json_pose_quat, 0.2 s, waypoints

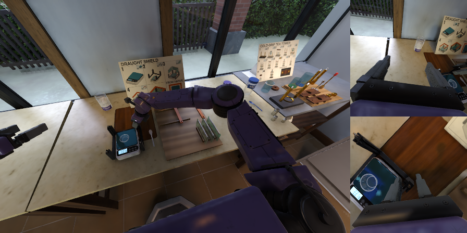R 590 75 53, 24 35 -90, 82 -57 0, 39. L 523 442 230, 88 -19 -42, -21 -98 1, 94. Base. Head -16 49. Camera 125 -21 593, 63 -18 -75, -28 -96 0
{"right": {"position": [0.590, 0.075, 0.053], "rotation": [0.102, -0.865, -0.452, -0.195], "gripper": 0.039}, "left": {"position": [0.523, 0.442, 0.230], "rotation": [0.059, 0.839, -0.089, 0.534], "gripper": 0.094}, "base": [0.000, 0.000, 0.000], "head": [-0.279, 0.855]}

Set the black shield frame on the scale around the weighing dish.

{"right": {"position": [0.589, 0.075, 0.053], "rotation": [0.103, -0.865, -0.452, -0.195]}, "head": [-0.277, 0.853]}
